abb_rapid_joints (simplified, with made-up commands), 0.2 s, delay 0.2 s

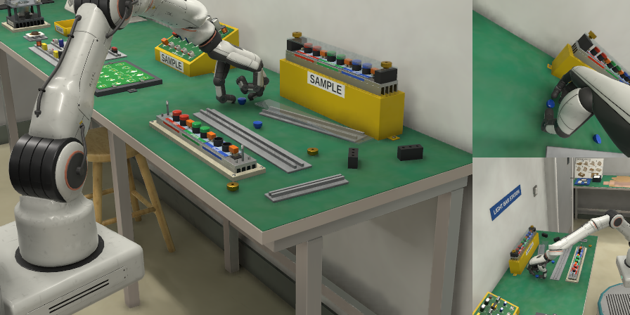R joints -24 38 74 -57 58 59, 788 212 6, 4 -2 -100, 88 -48 4, 17, tips 24 39 155, 24 94 157, 8 62 105, -14 57 94, -31 56 85. Torso joints 334. Base. Camera -604 -1176 688, 64 66 -39, 71 -71 -3
MoveAbsJ [-23.8,38.1,73.7,-56.8,57.9,59.3], v10, fine, tool0;
g_MoveTo 17.1;
Set_thumb [24.0,39.2,154.9];
Set_index [24.1,93.7,156.8];
Set_middle [8.4,61.5,105.1];
Set_ring [-14.3,57.0,93.8];
Set_little [-30.7,55.9,84.5];
Set_torso [334.2];
Set_base [0.0,0.0,0.0];

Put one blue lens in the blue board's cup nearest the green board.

MoveAbsJ [-23.8,38.4,73.9,-57.0,57.4,59.9], v10, fine, tool0;
g_MoveTo 8.5;
Set_thumb [25.0,44.2,154.9];
Set_index [25.4,85.9,157.0];
Set_middle [8.3,61.6,105.4];
Set_ring [-14.3,56.9,93.8];
Set_little [-30.4,55.9,84.7];
Set_base [0.1,0.0,0.0];
